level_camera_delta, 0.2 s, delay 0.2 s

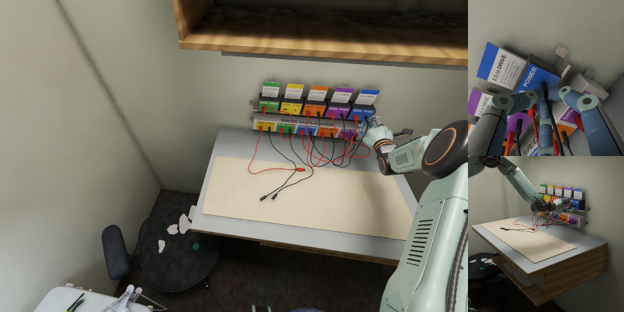R 565 535 632, 16 14 98, -2 99 -14, 8, tips 0 -12 146, 11 6 147, -10 6 147. Base. Head 8 50. Camera 1555, 0 77 64, 100 0 0

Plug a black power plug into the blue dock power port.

R502499507500500500492t500511495i486492492m514492492 B500500500
